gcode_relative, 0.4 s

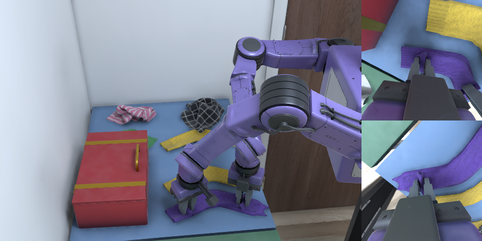R 356 104 21, 0 -1 -100, 96 -26 0, 16. L 524 151 21, 10 -14 -98, -80 -60 0, 16. Base. Camera 435 950 890, 10 -82 -57, -99 -11 -2

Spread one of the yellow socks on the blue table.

T1 G91 G1 X-6.4 Y2.0 Z0.9 A0.0 B0.0 C0.0 S31.6
T2 G91 G1 X4.9 Y4.2 Z0.8 A0.0 B0.0 C0.0 S32.3
